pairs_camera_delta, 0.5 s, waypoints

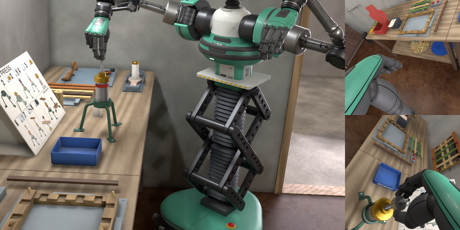R -261 -219 1586, -5 94 35, -19 33 -92, 22, tips 13 25 124, 25 62 126, 6 62 125, -10 40 58, -21 40 52. L 308 -195 1343, -6 93 35, 65 -23 73, 96, tips 15 12 123, 21 -106 124, 4 -106 125, -13 -107 122, -28 -104 102. Base. Camera 1472, 5 -93 -35

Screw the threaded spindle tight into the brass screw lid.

R: position x=+1 y=+0 z=-1 rotation rx=-3.2 ry=+56.5 rz=+21.0 grip=-14 thumb thumb_x=+6 thumb_y=+14 thumb_z=-3 index index_x=-1 index_y=-8 index_z=-2 middle middle_x=+0 middle_y=-7 middle_z=-2 ring ring_x=+0 ring_y=+1 ring_z=-1 little little_x=+0 little_y=+1 little_z=-2 | L: position x=+0 y=+0 z=+0 rotation rx=+0.1 ry=+0.0 rz=-0.2 | base forward=-1 left=+0 turn_left=+0.0
